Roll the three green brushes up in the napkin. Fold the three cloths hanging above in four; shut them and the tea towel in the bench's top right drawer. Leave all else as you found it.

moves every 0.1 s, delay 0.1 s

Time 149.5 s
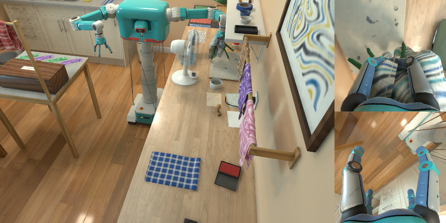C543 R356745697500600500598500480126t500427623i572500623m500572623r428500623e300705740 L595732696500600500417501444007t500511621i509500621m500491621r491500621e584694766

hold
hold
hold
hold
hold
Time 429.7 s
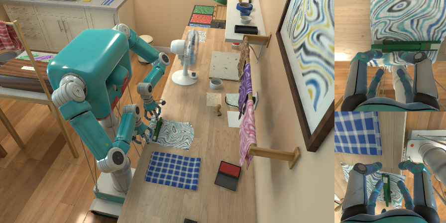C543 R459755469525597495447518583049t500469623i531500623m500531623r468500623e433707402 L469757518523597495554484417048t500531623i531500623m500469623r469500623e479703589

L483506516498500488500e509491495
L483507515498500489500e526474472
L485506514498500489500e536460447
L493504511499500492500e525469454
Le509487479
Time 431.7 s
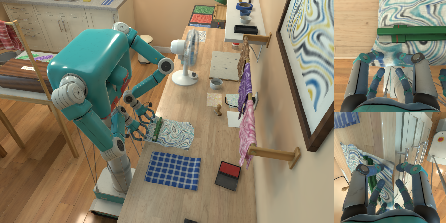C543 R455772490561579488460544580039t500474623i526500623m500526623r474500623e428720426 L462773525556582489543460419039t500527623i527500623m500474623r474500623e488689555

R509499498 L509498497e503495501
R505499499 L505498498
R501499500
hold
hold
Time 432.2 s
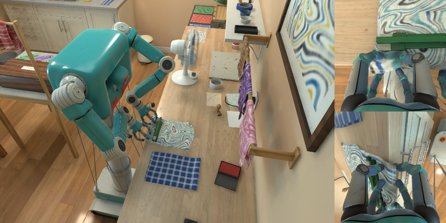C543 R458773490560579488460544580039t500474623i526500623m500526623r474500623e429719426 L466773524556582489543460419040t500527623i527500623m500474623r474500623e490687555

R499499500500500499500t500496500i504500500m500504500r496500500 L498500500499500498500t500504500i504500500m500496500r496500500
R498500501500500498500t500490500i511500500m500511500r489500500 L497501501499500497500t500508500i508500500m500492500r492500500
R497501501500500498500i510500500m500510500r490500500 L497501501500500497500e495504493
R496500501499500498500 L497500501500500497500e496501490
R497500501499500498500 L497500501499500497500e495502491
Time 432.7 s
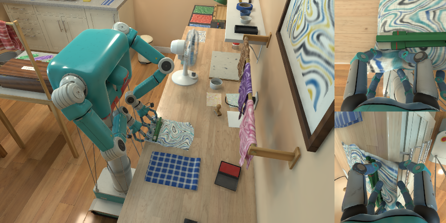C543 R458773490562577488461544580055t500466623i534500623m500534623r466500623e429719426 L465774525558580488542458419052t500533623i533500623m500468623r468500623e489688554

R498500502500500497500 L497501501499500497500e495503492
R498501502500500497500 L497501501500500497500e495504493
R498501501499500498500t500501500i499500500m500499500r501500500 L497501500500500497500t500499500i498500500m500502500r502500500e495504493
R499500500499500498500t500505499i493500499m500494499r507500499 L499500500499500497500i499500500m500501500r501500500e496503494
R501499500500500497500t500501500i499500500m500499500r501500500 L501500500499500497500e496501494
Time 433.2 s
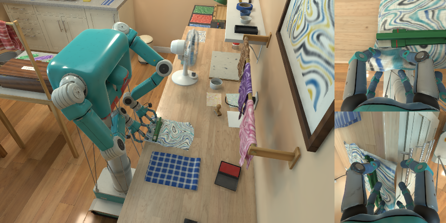C543 R457774490565574487463547580059t500464623i537500623m500537623r463500623e428720428 L464774525563577487539455420055t500534623i534500623m500466623r466500623e486690549

R503499500500500497500 L502499500499500497500e497501495
R503499499499500497500r498500500 L502499500500500496500e497502495
R503499499499500497500 L502499500500500496500e496502495
R503499500500500497500 L502499499499500497500e496501495
R503499500500500497500 L502500499499500497500e496502495
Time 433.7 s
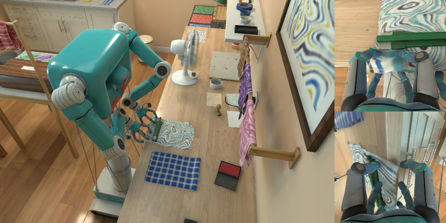C543 R458774490569571486465550579057t500465623i535500623m500535623r465500623e428720428 L465774525567573486536452420053t500534623i534500623m500467623r467500623e484690546

R503499499499500498500t500504500i496500500m500496500r504500500 L502500500499500497500t500496500i495500500m500505500r505500500e497502496
R502498499t500508500i492500500m500492500r508500500 L500498500500500499500t500495500
R500497500500500501500t500504499i494500499m500494499r506500499 L499497500t500495500i494500500m500505500r505500500
R499497501501500502500t500503500i498500500m500498500r502500500 L499497500501500502500t500495500i494500500m500505500r506500500
R498497500501500502500t500504500i496500500m500496500r504500500 L500497501501500503500t500499499i497500499m500503499r503500499
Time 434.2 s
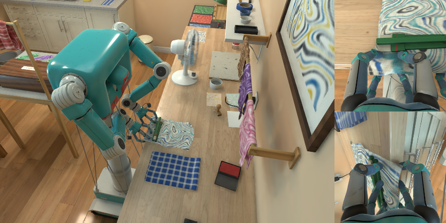C543 R460773490571569486466551579045t500471623i530500623m500530623r470500623e428720428 L466774524570570486535450421045t500529623i529500623m500471623r471500623e483690545

R498497500500500502500 L500497500t500495498i492500497m500508497r508500497
R499496500500500502500t500503500i496500500m500496500r504500500 L499497500500500502500t500498500i497500499m500503499r503500499
R499496500501500502500t500503499i496500499m500496499r504500499 L498496500500500502500t500495499i494500498m500506498r506500498
R499497500501500502500t500508497i490500496m500490496r511500496 L499496500500500502500t500494498i491500497m500509497r509500497
R499498500500500502500t500502500i498500500m500498500r502500500 Lt500501501i501500501m500499501r499500501
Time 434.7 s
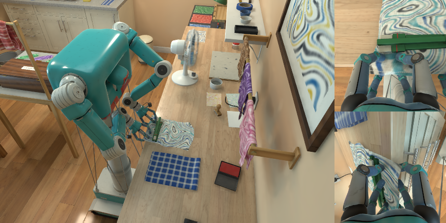C543 R459772490568572486464549580037t500475623i525500623m500525623r475500623e429719427 L465773525566573486537452420033t500524622i522500622m500478622r478500622e485688545

Rt500504499i494500498m500494498r506500498 Li505500503m500495503r494500503
Rt500496501i504500502m500504502r495500502 Li507500503r493500503
Rt500496501i504500502m500504502
hold
Lm500499500
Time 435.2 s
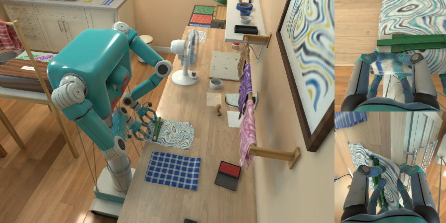C543 R459772490567573486464548580032t500477622i523500622m500523622r478500622e429719427 L465773524566574486537453420035t500525623i524500623m500476623r476500623e486688546

Rt500503500i496500500m500497500r503500500 Lt500496500i496500500m500505500r504500500
R499498500t500511500i489500500m500489500r511500500 L499498500500500501500t500489500i489500500m500506500r511500500
R499497501500500501500t500503499i495500498m500495498r505500498 L498498500i494500500r508500500
R498497501500500502500t500501500i498500500m500498500r502500500 L498497500501500501500t500495500i494500500m500506500r506500500
R498497500501500502500t500504500i496500500m500496500r504500500 L498497501501500501500i498500499m500502499r502500499
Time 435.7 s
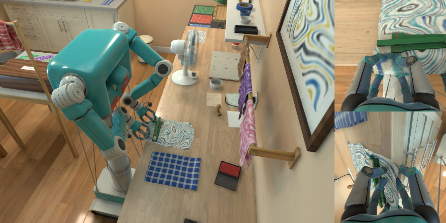C543 R459772490566574486463548580023t500481622i517500622m500518622r482500622e429719427 L465773524565575487538453420021t500515623i518500624m500481624r483500624e486687546

R498497500t500503501i497500501m500497501r502500501 L498497501500500501500t500495497i491500496m500508496r508500496
R498497500500500502500t500504500i496500500m500496500r504500500 L498497500500500501500t500492496i487500494m500512494r512500494
R498496501500500502500t500502499i495500498m500496498r504500499 L498497500500500501500t500492497i488500495m500511495r512500495
Rt500507497i490500495m500490495r510500496 L498498500500500501500t500495497i492500496m500508496r508500496
R499498500500500501500t500504500i496500500m500496500r504500500 L498498500500500502500t500495498i492500496m500508497r508500496
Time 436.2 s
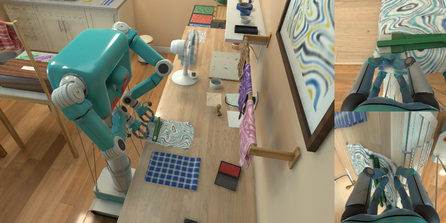C543 R458771490564576487462546580014t500486622i513500622m500513622r486500622e429719427 L464772525563576487539454420005t500509621i508500620m500490620r492500620e486687546

R499498500500500502500m500499502 L499497500t500494497i491500495m500509496r509500495
Rt500501502i500500503m500500503r501500503 Lm500509495
R499498500501500501500t500503501i497500501m500497501r503500501 L499498501500500501500t500494497i490500495m500510495r510500495
R499498500t500504500i496500500m500495500r504500500 L499498501
R499498501500500501500t500505500i494500500m500494500r506500500 L499498500501500501500t500493497
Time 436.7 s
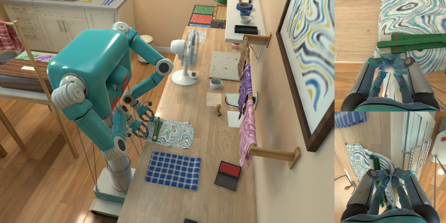C543 R458770490562578488460544581005t500490624i509500624m500509624r491500624e429719426 L464771525562578487540455420004t500508621i508500620m500491620r493500620e487686546

R499498501500500501500t500506499i494500500m500493499r506500499 L499498500501500501500i490500494
R499497500500500501500t500507499i492500501m500491501r509500501 L499498500500500501500t500493496i489500494r511500494
R499498500i490500499m500489499r510500499 L499498500500500501500m500511494
Rt500506497i491500497m500490496r512500497 Lt500492496
Rt500511494i482500492m500481491r518500491
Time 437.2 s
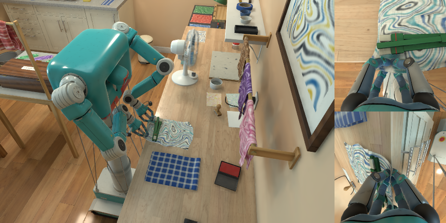C543 R458770490561579488460544580003t500492626i507500628m500509629r491500628e429719426 L464771525560579488541457419004t500508621i507500620m500491620r493500620e488685547

Rt500515491i475500487m500474486r525500486 L500499501
Rt500517491i473500486m500471485r527500485
Rt500516491
hold
hold
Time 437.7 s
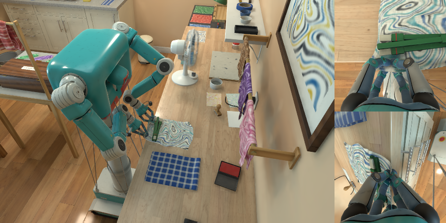C543 R457770491561579488460544580000t500494625i506500628m500507628r493500628e429719426 L464771525560579488541457419004t500508621i507500621m500491620r493500620e488685547

hold
hold
hold
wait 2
R500499500
hold
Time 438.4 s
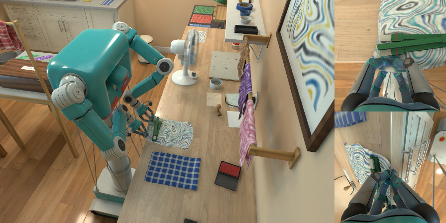C543 R457770491561579488460544580000t500494625i506500628m500507628r493500628e429719426 L464771525560579488541457419004t500508621i507500620m500491620r493500620e488685547

hold
hold
hold
hold
hold
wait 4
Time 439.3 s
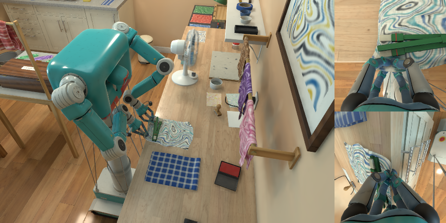C543 R458770490561579488460544580000t500494625i506500628m500507628r492500628e429719426 L464771525560579488541457419004t500508621i507500620m500491620r493500620e488685547

hold
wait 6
Li489500494
hold
hold
hold
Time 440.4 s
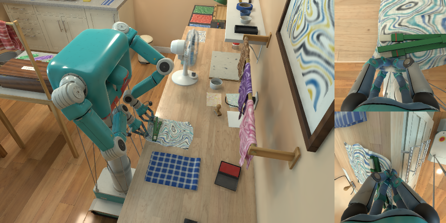C543 R458770490561579488460544580000t500494625i506500628m500507628r492500628e429719426 L464771525560579488541457419004t500508621i507500621m500491621r493500620e488685547

hold
hold
hold
hold
hold
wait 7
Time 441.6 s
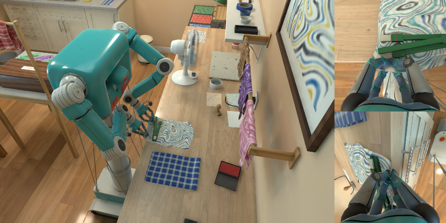C543 R458770490561579488460544580000t500494625i506500628m500507628r492500628e429719426 L464771525560579488541457419004t500508621i507500621m500491621r493500620e488685547

Lm500512494
hold
hold
Li489500493r512500493
hold
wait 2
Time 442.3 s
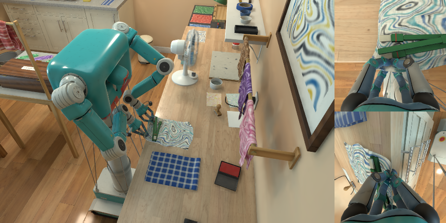C543 R458770490561579488460544580000t500494625i506500628m500507628r492500628e429719426 L464771525560579488541457419004t500508622i507500621m500491621r493500620e488685547

hold
hold
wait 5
Ri473500485
hold
hold
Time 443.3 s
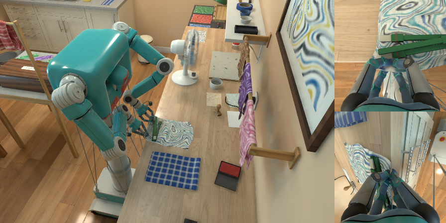C543 R458770490561579488460544580000t500494625i507500628m500507628r492500628e429719426 L464771525560579488541457419004t500508622i507500621m500491621r493500620e488685547

hold
hold
hold
hold
hold
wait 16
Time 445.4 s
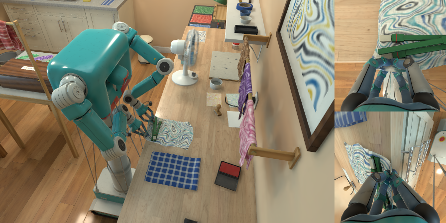C543 R458770490561579488460544580000t500494625i507500628m500507628r492500628e429719426 L464771525560579488541457419004t500508622i507500621m500491621r493500620e488685547

hold
hold
hold
hold
hold
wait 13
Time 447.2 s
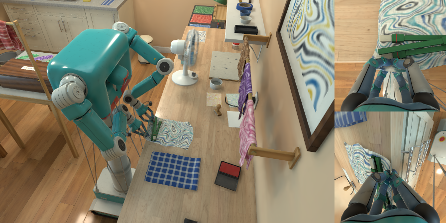C543 R458770490561579488460544580000t500494625i507500628m500507628r492500628e429719426 L464771525560579488541457419004t500508622i507500621m500491621r493500620e488685547

hold
hold
hold
hold
hold
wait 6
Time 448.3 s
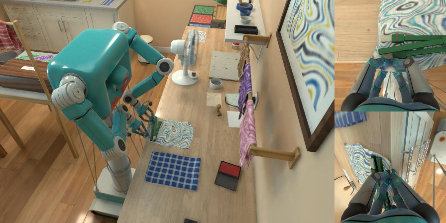C543 R458770490561579488460544580000t500494625i507500628m500507628r492500628e429719426 L464771525560579488541457419004t500508622i507500621m500491621r493500620e488685547

hold
hold
hold
hold
hold
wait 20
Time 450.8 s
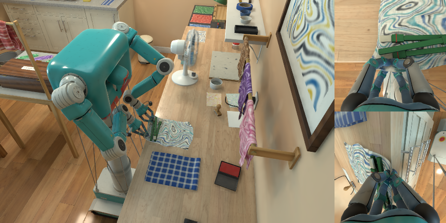C543 R458770490561579488460544580000t500494625i507500628m500507628r492500628e429719426 L464771525560579488541457419004t500508622i507500621m500491621r493500620e488685547

hold
hold
hold
hold
hold
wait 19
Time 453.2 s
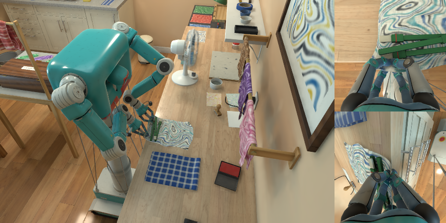C543 R458770490561579488460544580000t500494625i507500628m500507628r492500628e429719426 L464771525560579488541457419004t500508622i507500621m500491621r493500620e488685547

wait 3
R501495500500500501500 L501495499500500501500
R502492500501500502500 L502491499500500502500
R503491500501500502500 L503489499500500502500
R503491500500500503500 L503489499501500502500
R504490499500500503500 L505490498501500503500
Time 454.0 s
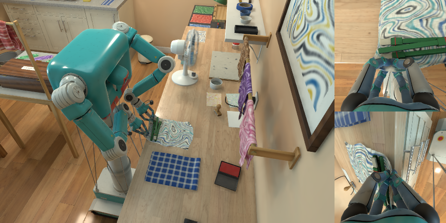C543 R459767490558580488459542581000t500494625i507500628m500507628r492500628e430718425 L465768524558580488542458419004t500508622i507500621m500491621r493500620e490682547

R505491499501500504500 L505491498501500504500
R507491499501500505500 L506491498501500505500
R507492498501500505500 L507491499501500505500
R507492498501500504500 L508491498501500505500
R507492499501500504500 L507492498501500505500e507483503
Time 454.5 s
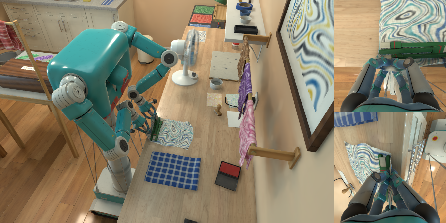C543 R462763490552585490455537581000t500494625i507500628m500507628r492500628e433716424 L468763524551585490545463418004t500508622i507500621m500491621r493500620e494674550

R508492499501500504500 L507492498500500504500
R508492498501500505500 L507491498500500504500
R507492498501500505500 L507491498501500505500
R507492499501500504500 L507492499501499505500
R507492499501500504500 L507492499501500505500
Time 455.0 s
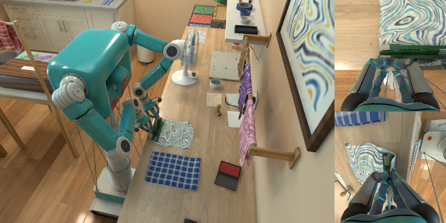C543 R466760489544589491452532582000t500494625i507500628m500507628r492500628e436714422 L472760523544589491548468418004t500508622i507500621m500491621r493500620e498665552

R507492498501500505500 L507492498501500504500
R507492498501500505500 L507492498501500504500
R507492498501500504500 L507492498501500504500
R504495499 L504495499500500503500
R501497500500500501500
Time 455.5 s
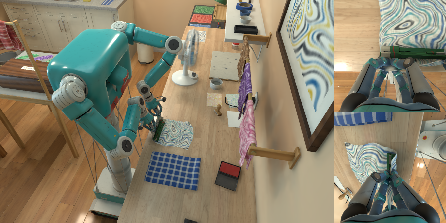C543 R470756488537593493450526583000t500494625i507500628m500507628r492500628e438712421 L476756522537593493550474418004t500508622i507500621m500491621r493500620e500658556

hold
hold
hold
hold
hold
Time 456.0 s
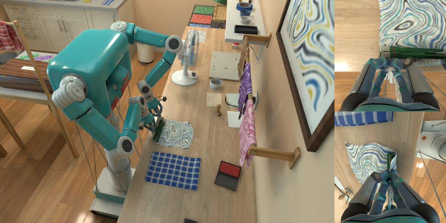C543 R470756488537593493450526582000t500494625i507500628m500507628r492500628e439712422 L476756522536593492550474418004t500508622i507500621m500491621r493500620e500657557

hold
hold
hold
hold
hold
hold
